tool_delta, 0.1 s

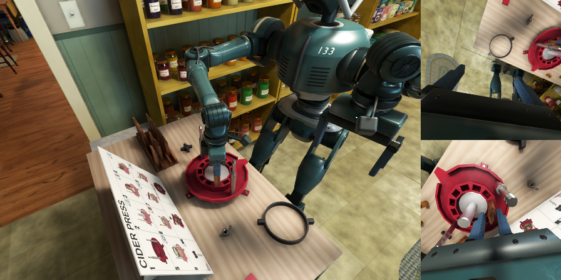R 3 536 467, 0 100 -1, 3 -1 -100, 25. L 277 342 331, 0 100 0, -67 0 74, 110. Base. Camera 1438, -2 66 75, 100 4 0

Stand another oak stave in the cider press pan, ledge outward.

R493496476501500504500 L500500500 B500500500
